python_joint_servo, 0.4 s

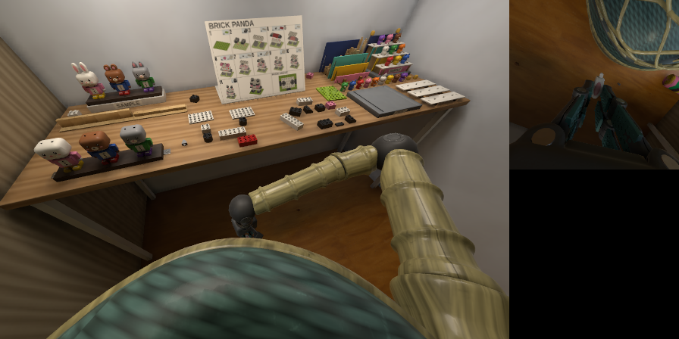R joints 85 10 67 131 -110 -76 81, 357 120 440, 1 0 -100, -68 73 -1, 16. Torso joints 314. Base. Head 15 50. Camera 125 20 1159, 62 17 -77, 26 -97 0
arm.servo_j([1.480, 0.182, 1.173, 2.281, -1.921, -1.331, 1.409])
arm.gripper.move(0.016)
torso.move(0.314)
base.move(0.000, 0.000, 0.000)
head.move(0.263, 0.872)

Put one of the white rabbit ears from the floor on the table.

arm.servo_j([1.639, 0.200, 1.389, 2.354, -1.643, -1.415, 1.483])
arm.gripper.move(0.008)
torso.move(0.306)
base.move(0.000, 0.000, -0.001)
